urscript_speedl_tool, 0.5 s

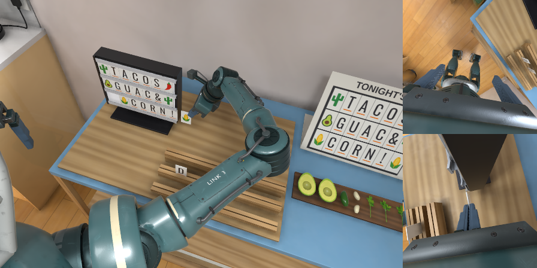R 14 699 619, -43 89 14, 30 0 95, 1. L -369 452 288, 0 100 0, 95 0 30, 110. Base. Camera 832, 5 80 60, 100 -7 0

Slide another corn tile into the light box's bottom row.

speedl(in_tool([0.044, -0.001, 0.027, 0.00, 0.00, 0.00]), a=5) # right
rq_move(254) # right
speedl(in_tool([0.000, 0.000, 0.000, 0.00, 0.00, 0.00]), a=5) # left
rq_move(0) # left
set_base([0.000, 0.000, 0.000])
